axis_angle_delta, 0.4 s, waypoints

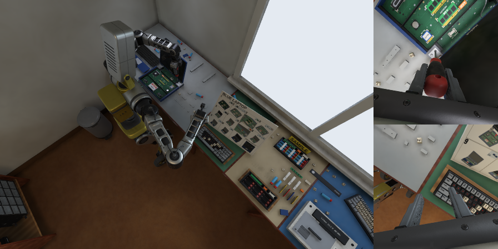R 303 -356 173, 16 20 -97, 76 -65 0, 48. L 443 90 186, -1 2 -100, 81 58 0, 32. Base. Camera -53 -726 1268, 23 34 -91, 79 -61 -2

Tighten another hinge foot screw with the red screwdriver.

right position: 0.0 0.0 0.0
left position: 0.0 0.1 0.7; rotation: 0.00 -0.02 1.00 21.4; gripper: 2.9
base: 0.0 0.0 0.0
